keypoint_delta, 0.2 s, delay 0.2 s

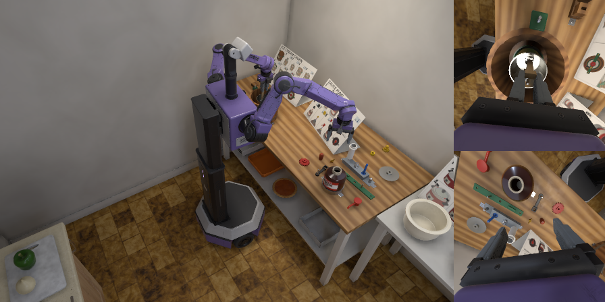R 538 1240 1235, 0 100 0, -97 0 26, 94. L 194 1314 1802, -3 100 6, 87 0 49, 21. Base. Camera 2335, -3 73 69, 100 4 0

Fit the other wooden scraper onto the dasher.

R500500500 L500515502480500491516500511 B500500500
